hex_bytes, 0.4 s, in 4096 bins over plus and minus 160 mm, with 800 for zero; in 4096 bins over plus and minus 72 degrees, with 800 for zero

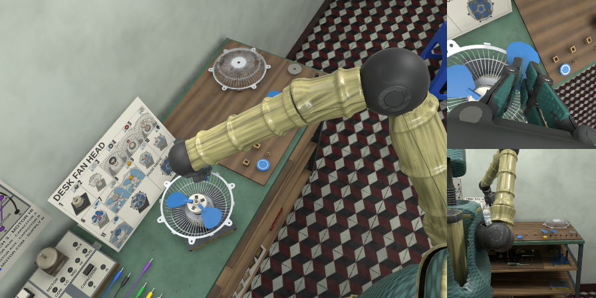R -171 992 536, 2 93 37, 96 -12 25, 9. Base. Camera 1201, -9 85 52, 99 11 0

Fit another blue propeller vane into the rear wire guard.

6485F781B7A07BD8A6FFF800800800
